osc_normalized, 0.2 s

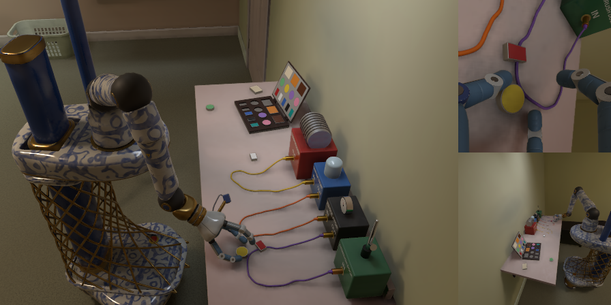R 528 -311 43, 83 -15 -53, 11 -90 43, 56, tips 0 -36 146, 31 18 147, -31 18 147. Base. Camera 573 -1028 1002, -9 76 -65, 99 12 0

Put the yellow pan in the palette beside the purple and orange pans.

[-0.008, 0.002, -0.046, -0.001, 0.013, 0.000, 0.22, 0.000, 0.000, 0.000, 0.000, 0.000, 0.000, 0.000, 0.000, 0.000, 0.000, 0.000, 0.000]
